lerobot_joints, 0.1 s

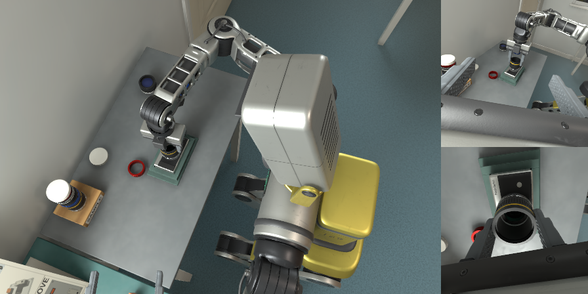R joints 92 26 -86 104 -87 94 166, 406 -59 812, 0 0 -100, -100 -3 0, 55. L joints 7 63 42 113 -42 86 -37, 320 302 1048, 30 -93 -21, -95 -30 -7, 110. Torso joints 231. Base. Camera 140 264 1737, 12 -36 -92, -96 -29 -1
{"right_j1.pos": 92.2, "right_j2.pos": 26.3, "right_j3.pos": -85.8, "right_j4.pos": 104.0, "right_j5.pos": -87.1, "right_j6.pos": 94.4, "right_j7.pos": 166.0, "right_grip.pos": 50, "left_j1.pos": 7.1, "left_j2.pos": 63.0, "left_j3.pos": 41.9, "left_j4.pos": 112.5, "left_j5.pos": -41.6, "left_j6.pos": 86.2, "left_j7.pos": -37.0, "left_grip.pos": 100, "t1.pos": 231.5, "forward.pos": 0.0, "left.pos": 0.0, "turn_left.pos": 0.0}

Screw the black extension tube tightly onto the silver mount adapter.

{"right_j1.pos": 92.1, "right_j2.pos": 26.3, "right_j3.pos": -85.7, "right_j4.pos": 104.0, "right_j5.pos": -87.1, "right_j6.pos": 94.5, "right_j7.pos": 166.0, "right_grip.pos": 60, "left_j1.pos": 7.1, "left_j2.pos": 63.0, "left_j3.pos": 41.9, "left_j4.pos": 112.5, "left_j5.pos": -41.5, "left_j6.pos": 86.2, "left_j7.pos": -37.0, "left_grip.pos": 100, "t1.pos": 231.4, "forward.pos": 0.0, "left.pos": 0.0, "turn_left.pos": 0.0}
